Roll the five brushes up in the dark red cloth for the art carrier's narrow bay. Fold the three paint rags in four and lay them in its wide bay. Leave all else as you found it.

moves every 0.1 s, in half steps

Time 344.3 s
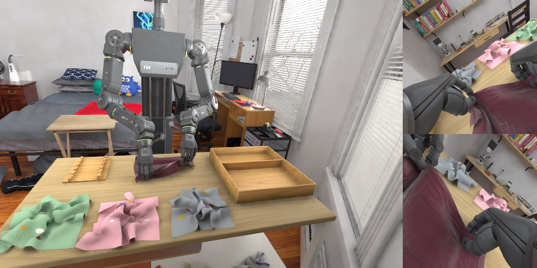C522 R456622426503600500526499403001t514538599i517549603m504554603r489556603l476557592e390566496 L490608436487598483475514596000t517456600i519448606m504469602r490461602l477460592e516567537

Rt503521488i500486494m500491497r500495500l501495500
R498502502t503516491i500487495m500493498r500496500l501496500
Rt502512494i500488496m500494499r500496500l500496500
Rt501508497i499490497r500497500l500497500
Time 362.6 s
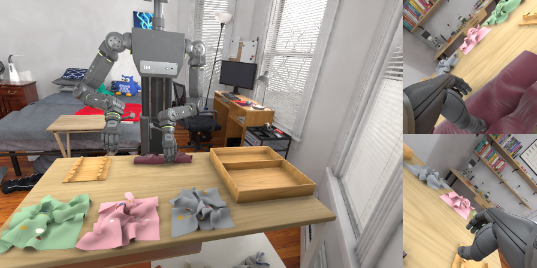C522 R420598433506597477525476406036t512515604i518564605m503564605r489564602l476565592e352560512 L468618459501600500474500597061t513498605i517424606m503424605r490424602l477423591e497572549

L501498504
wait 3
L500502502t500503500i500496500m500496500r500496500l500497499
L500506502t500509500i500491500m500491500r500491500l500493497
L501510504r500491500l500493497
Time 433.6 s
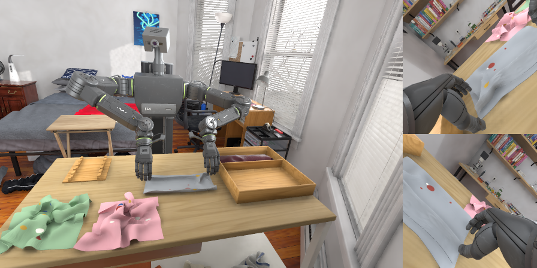C522 R457616417503599487525487404032t513518605i518562605m503562605r489562603l477563592e383540453 L516615436502599488483512598062t513498604i518423605m503423605r489423602l478423591e561562521

R489480496 L493482495504526499500r500499500
R482482493 L486484490502530500500
R475482488 L479486486504536499500
R471484485e479486506 L474486482502540500500l500500501
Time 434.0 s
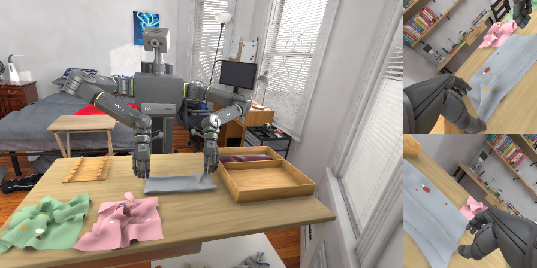C522 R455613416504599487525487404032t513517605i518562605m503562605r489562603l477563592e380538453 L515613435500599489499511599063t513499604i518422605m503423605r489422602l477422590e562559521

R466486482502500502500 L472488481504542499500
R464486480 L470488479504544499500
R461486479 L469490477504546499500l500499500
R459488477 L465492476502548500500
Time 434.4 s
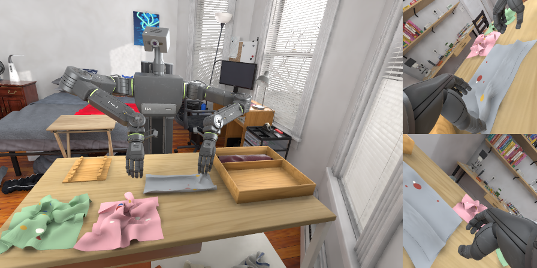C522 R449611412503599488526488404032t513517605i518562605m503562605r489562603l477564592e375536455 L510611431498600492523508597063t513499604i518422605m503423605r489422602l477422591e560557518

R459488477502500500500 L467492474502548500500
R459488475e463516507 L465492476502548500500
R461490475 L467492478502546500500
R461492477 L468494480502544500500
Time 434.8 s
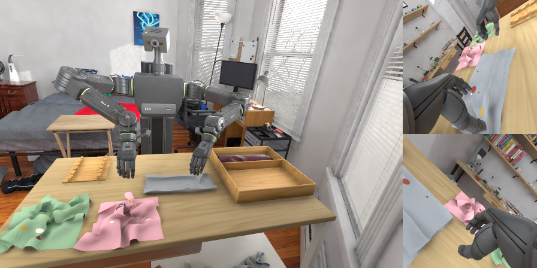C522 R443610408503599489526489404032t513517605i518562605m503562605r489562603l477564592e369537456 L505610427497600494549506587063t513499604i518422605m503423605r489422602l477421590e557556512

R463492478502500500500 L470496481502544498500
R466492480 L472498483502542498500
R472494481502500502500 L473498485502542498500e468510461
R476494482 L473500487502542498500
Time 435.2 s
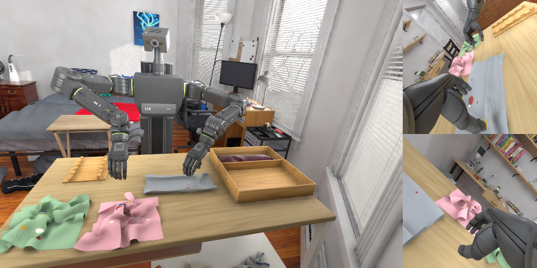C522 R437609404503599490526490404032t513517605i518562605m503562605r489562603l477564592e365537457 L500610424497600497568505573063t513499604i518422605m503423605r489422602l477421590e552557507

R479494484 L473502487502544498500
R481494483 L473504487502544498500
R481496483502500500500 L471506487502544498500
R481496483 L473506487502544498500
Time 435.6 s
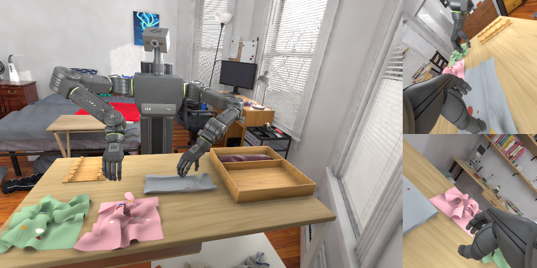C522 R434608401502600491526490404032t513517605i518562605m503562605r489562603l477564592e363537458 L496611421497600499584503554063t513499604i518422605m503423605r489422602l477421590e546560501

R481496483 L473508489500542498500
R483496483 L477508488500538498500
R483496483502500502500 L480510491500534498500
R485496483 L484510493500530498500
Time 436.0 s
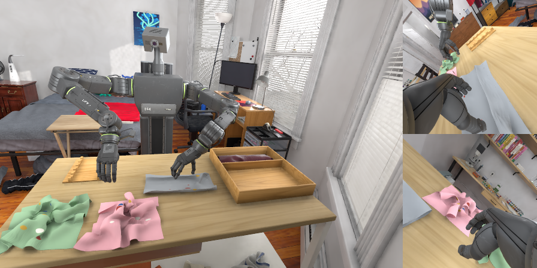C522 R431608398502600492526491404032t513517605i518562605m503562605r489562603l477564592e362538458 L492612419498600499594502534063t513499604i518422605m503423605r489422602l477421590e539563495

R487496484 L487510496500524498500
R487496486 L491510498500516498500
R488496488e498512498 L496514501500512498500
R488496490e496514499 L500518502
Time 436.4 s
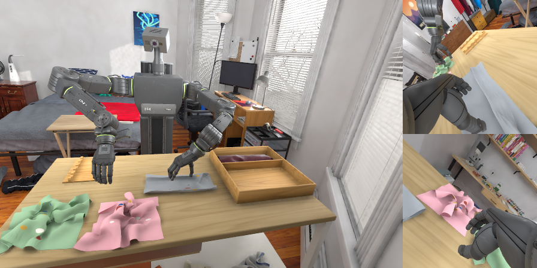C522 R429607395502600493526492404032t513517605i518562605m503562605r489562603l477564592e361538459 L490614418499600500597501522063t513499604i518422605m503423605r489422602l477421590e535564492

R490498490502500500500e498514498 L500522502500506500500
R492498491 L500522502500504500500
R495498495 L501520504
L501514504500502500500
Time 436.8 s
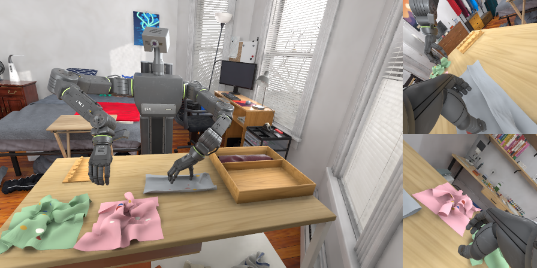C522 R427607394502600494526493404032t513517605i518562605m503562605r489562603l477564592e361539459 L490618418499600500598501519063t513499604i518422605m503423605r489422602l477421590e533566491

R498498500 L501508504
hold
hold
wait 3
R503498504
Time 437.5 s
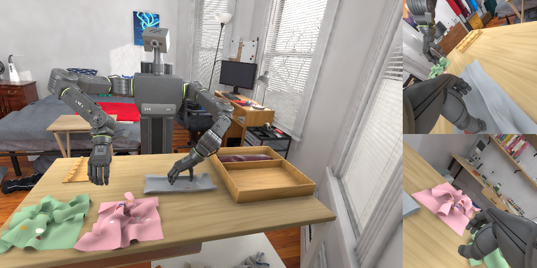C522 R427607393502600494526493404032t513517605i518562605m503562605r489562603l477564592e360539459 L490619418499600500598501519063t513499604i518422605m503423605r489422602l477421590e533567491

L501500504
hold
hold
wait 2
L498502502
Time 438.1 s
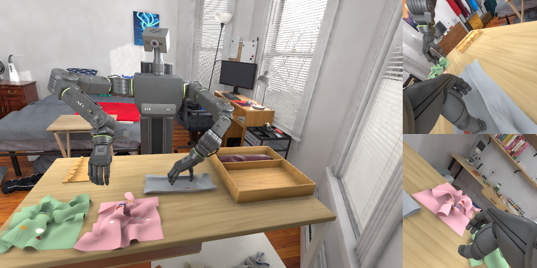C522 R427607393502600494526493404032t513517605i518562605m503562605r489562603l477564592e361539459 L490619418499600500598501519063t513499604i518422605m503423605r489422602l477421590e533567491

L494504501
L492506499
L492506499
hold
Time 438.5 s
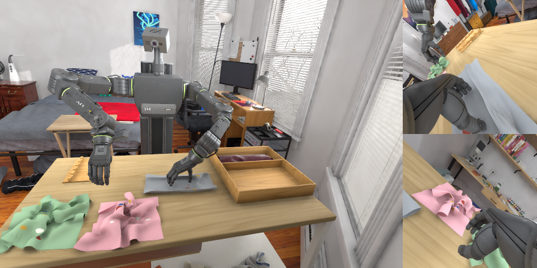C522 R427607393502600494526493404032t513517605i518562605m503562605r489562603l477564592e361539459 L489621418499600500598501519063t513499604i518422605m503423605r489422602l477421590e532567491

hold
hold
L501500504
L501502504
hold
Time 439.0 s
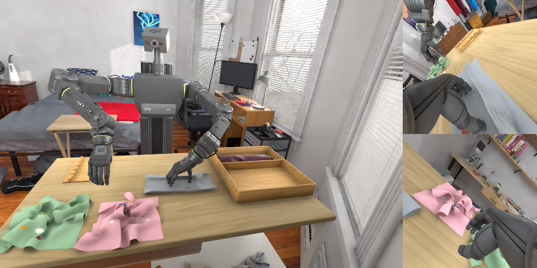C522 R427607393502600494526493404032t513517605i518562605m503562605r489562603l477564592e361539459 L489621418499600500598501519063t513499604i518422605m503423605r489422602l477421590e532568491

L500502502
hold
hold
hold
Lt500494500i500505500m500506500r500506500l500505502
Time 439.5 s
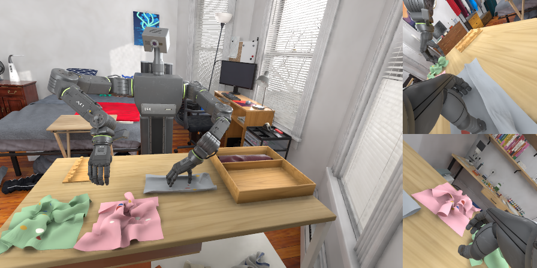C522 R427607393502600494526493404032t513517605i518562605m503562605r489562603l477564592e361539459 L489621418499600500598501519063t513499604i518422605m503423605r489422602l477421590e532568491

L499502504t500488500i500510500m500511500r500511500l500511502
Lt500487500i500511500m500512500r500512500l500512501
L501502504t500488500i500511500m500512500r500511500l500511500
Li500504500m500502500r500505500l499503499
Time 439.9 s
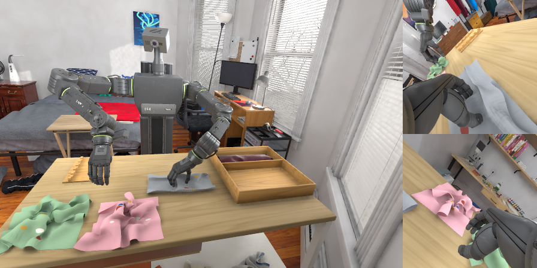C522 R427607393502600494526493404032t513517605i518562605m503562605r489562603l477564592e361539459 L489621418499600500598501519038t512486605i517434606m503436605r489436602l477436592e532568491

L500504502t502476495i500512498m500506499r500504500l500502500
L500504502t504462486i500521495m500511497r500504500l500503500
Lt504462482i500523493m500514496r500505500l500505500
Lt502480491i499516496m500511498r500508500l500508500
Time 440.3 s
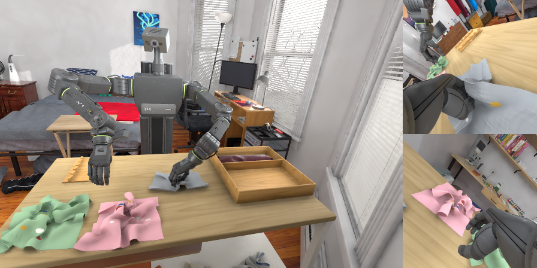C522 R427607393502600494526493404032t513517605i518562605m503562605r489562603l477564592e361539459 L489622418499600500598501519000t515459597i518447603m503446603r489441602l477439592e531568491

Lt500497500i499509498m500505500r500508500l500508500
L501502504t499503503i499505500m500503501l500507500
L500504502t499505503r500505500l500505500
Lt499506503i500503500r500504500l500504500
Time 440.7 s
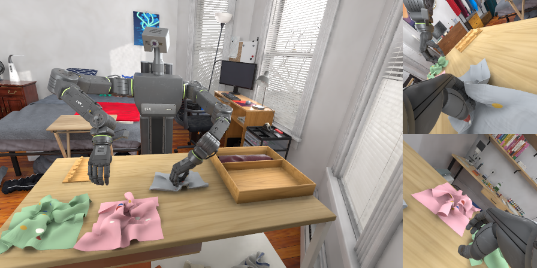C522 R427607393502600494526493404032t513517605i518562605m503562605r489562603l477564592e361539459 L489622418499600500598501519001t513463600i517448604m503448604r489449602l477448592e531568491

Lt500506503i500502500r500504500l500503500
Lt500506502i501500500
Lt500505502m500500501
Lt499504502i500499501r500502500l500501500
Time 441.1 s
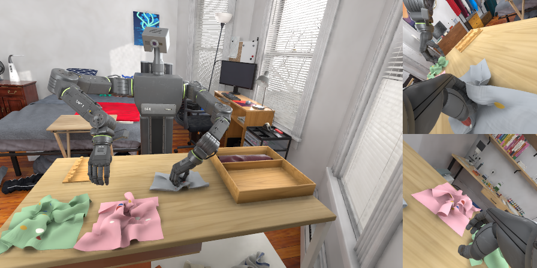C522 R427607393502600494526493404032t513517605i518562605m503562605r489562603l477564592e361539459 L488622418499600500598501519006t513468603i518449604m503449604r489452602l477450592e531568490

L503504504t499504502
Ll500501500
Lr500502499l500502500
Lm500501500
hold
Lr500501500
hold
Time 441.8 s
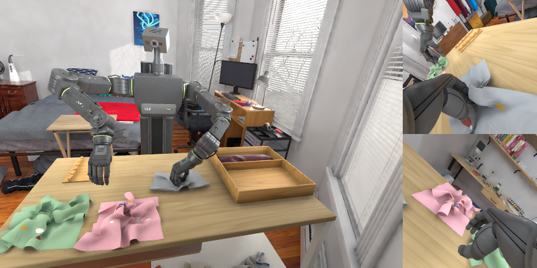C522 R427607393502600494526493404032t513517605i518562605m503562605r489562603l477564592e361539459 L488622418499600500598501519007t513469604i517449605m503450605r489454602l477453592e531568490

L500500502t500499500i500501500m500501500
L502502502t501487495i500508498m500504499
Lt503474487i500515494m501508497
L503504504t505466478i499520490m501511495r500501500l500501500
Lt505468479r500502500
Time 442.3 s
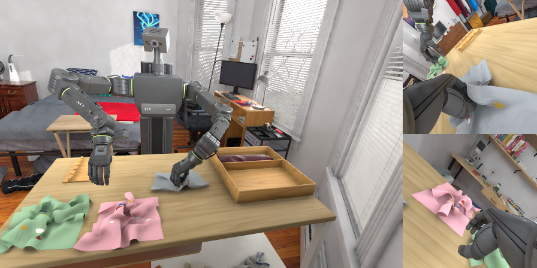C522 R427607393502600494526493404032t513517605i518562605m503562605r489562603l477564592e361539459 L489622418499600500598501519001t514465602i518452604m504452604r489454602l477453592e531568490

L503502504
Lt504468479i497520490m500511495l500501500
Lr500502500l500502500
hold
L501502504t504468479
Li497521490
hold
Lr501502499
Lt505467479m501511495
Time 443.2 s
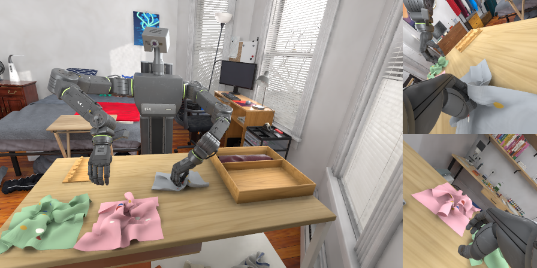C522 R427607393502600494526493404032t513517605i518562605m503562605r489562603l477564592e361539459 L489622418499600500598501519000t514465602i518451605m503452605r489456603l477455592e531568491

hold
hold
Lt505467478i498522489m499512494l500501500
hold
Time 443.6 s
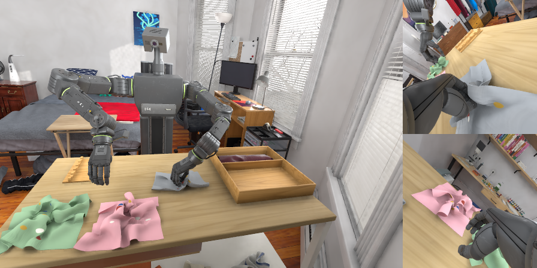C522 R427607393502600494526493404032t513517605i518562605m503562605r489562603l477564592e361539459 L489622418499600500598501519000t514464603i518451605m505452605r490456603l477456592e531568491

R500498502 L500500502r500502500
L500496502
L500490502
L500484502
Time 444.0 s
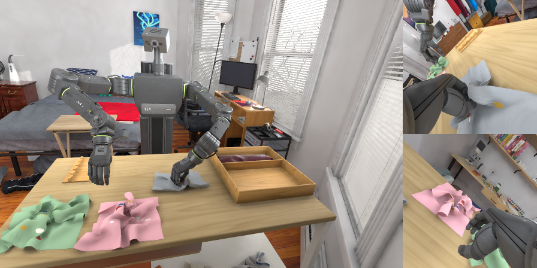C522 R427607393502600494526493404032t513517605i518562605m503562605r489562603l477564592e361539459 L489621418499600500598501519000t513464603i518451605m503453605r490457603l477456592e531568491

L501478504
L499474504
L499470504
L501468504
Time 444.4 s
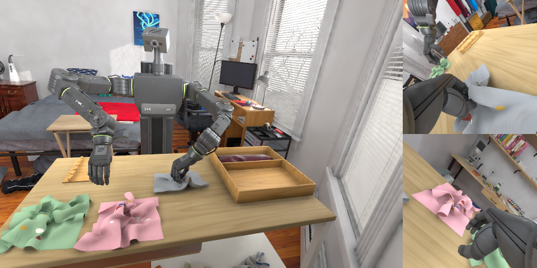C522 R427607393502600494526493404032t513517605i518562605m503562605r489562603l477564592e361539459 L489617418499600500598501519000t513464603i518451605m503453605r490458603l477456592e532566491

L501464504
L501460504500498500500
L501456504
L501452504500496502500
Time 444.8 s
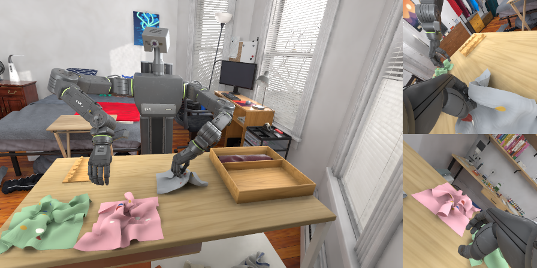C522 R427607393502600494526493404032t513517605i518562605m503562605r489562603l477564592e361539459 L489611418499600500598501520000t513464603i518451605m503453605r490458603l477456592e534564491

L501448504
L501446504498496502500
L503446504498496502500e506474499
L503444504498496502500e506470499
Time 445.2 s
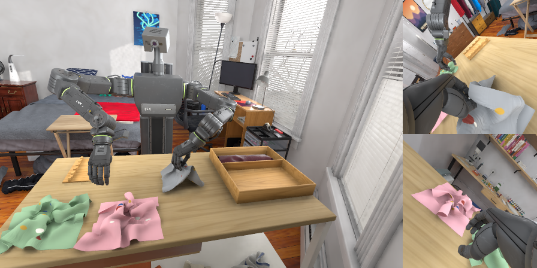C522 R427607393502600494526493404032t513517605i518562605m503562605r489562603l477564592e361539459 L489602418498600499598502522000t513464603i518451605m503453605r490458603l477456592e536560492

L503446504501496504500
L501448504501496504500
L501452504
L501454504498496502500
